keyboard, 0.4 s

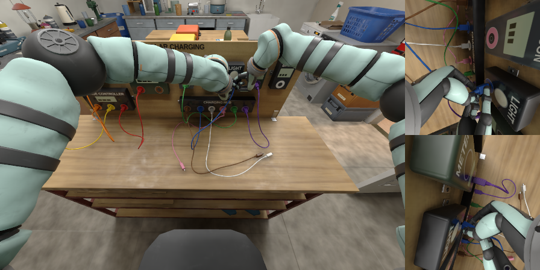R 126 283 510, -68 48 55, 49 86 -14, 1, tips 15 29 104, 13 48 105, 6 38 52. L 127 286 495, 70 13 70, 18 -98 0, 0, tips 8 -34 103, 15 -40 105, 6 -37 54. Base. Head 0 42. Camera 508, 0 76 65, 100 0 0

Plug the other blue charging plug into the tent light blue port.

R> a1 w1 x1 L> a1 s19 z9 thumb -1 25 7 index -3 -31 8 middle -1 1 7
